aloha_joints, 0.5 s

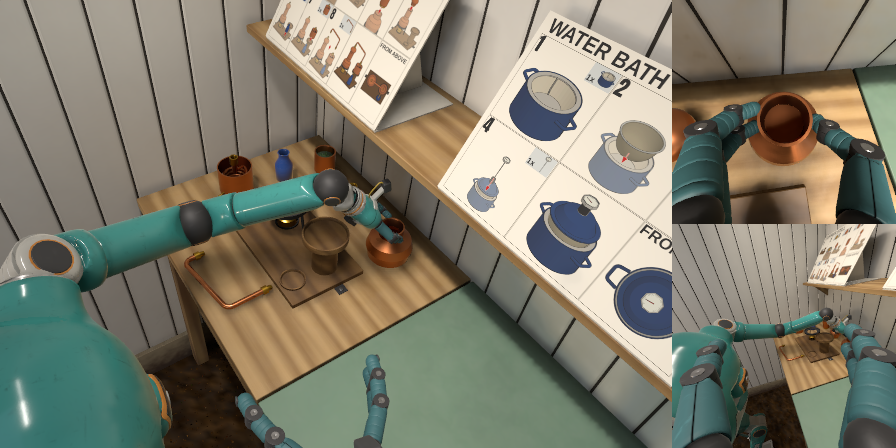R joints 49 60 51 129 -46 77 -87, 311 -222 415, 21 98 -6, 97 -22 -10, 126, tips 0 -75 146, 12 74 147, -12 74 147. L joints 84 39 -27 75 37 -75 115, 768 173 87, 66 -10 -74, -15 -99 0, 52, tips 0 36 146, 12 -33 147, -12 -33 147. Torso joints 377. Base. Camera 149 -467 966, 42 57 -71, 83 -55 5
[1.466, 0.674, -0.469, 1.304, 0.641, -1.302, 2.013, 0.41, 0.000, 0.036, 0.146, 0.012, -0.033, 0.147, -0.012, -0.033, 0.147, 0.853, 1.051, 0.887, 2.250, -0.808, 1.346, -1.525, 1.00, 0.000, -0.075, 0.146, 0.012, 0.074, 0.147, -0.012, 0.074, 0.147, 0.377, 0.000, 0.000, 0.000]

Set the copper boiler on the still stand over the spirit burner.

[1.478, 0.677, -0.464, 1.307, 0.645, -1.317, 2.011, 0.28, 0.000, 0.010, 0.138, 0.012, -0.013, 0.142, -0.012, -0.012, 0.142, 0.853, 1.051, 0.889, 2.251, -0.807, 1.346, -1.524, 1.00, 0.000, -0.075, 0.146, 0.012, 0.074, 0.147, -0.012, 0.074, 0.147, 0.377, 0.000, 0.000, 0.000]
